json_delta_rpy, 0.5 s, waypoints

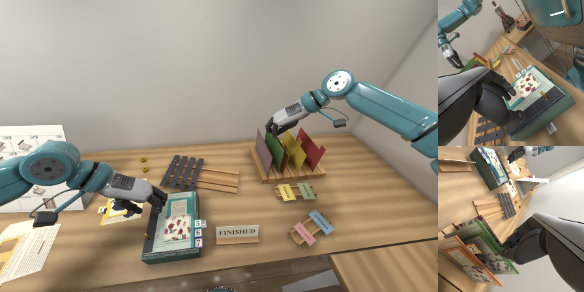R 568 -271 193, 34 -1 -94, -1 100 -2, 0, tips 15 40 124, 21 51 126, 4 52 125. L 362 154 141, 1 -3 -100, 1 100 -3, 34, tips 15 -22 124, 22 -71 125, 4 -71 125. Base. Head -7 44. Camera 156 -10 550, 72 -9 -69, -13 -99 0

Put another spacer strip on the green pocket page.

{"right": {"position": {"x": -0.7, "y": 7.0, "z": 119.6}, "rotation": {"roll": 0.0, "pitch": 0.5, "yaw": -0.2}, "thumb": {"thumb_x": 1.0, "thumb_y": 11.6, "thumb_z": -4.3}, "index": {"index_x": -1.1, "index_y": -8.5, "index_z": -3.3}, "middle": {"middle_x": 0.2, "middle_y": -3.4, "middle_z": -1.6}}, "left": {"position": {"x": 122.0, "y": -67.2, "z": 18.8}, "rotation": {"roll": -0.1, "pitch": 0.3, "yaw": -7.1}, "grip": 0.36, "thumb": {"thumb_x": 0.0, "thumb_y": 0.2, "thumb_z": 0.0}, "index": {"index_x": 0.0, "index_y": -0.1, "index_z": 0.0}, "middle": {"middle_x": 0.0, "middle_y": -0.1, "middle_z": 0.0}}, "base": {"forward": 0.1, "left": 0.0, "turn_left": 0.0}}
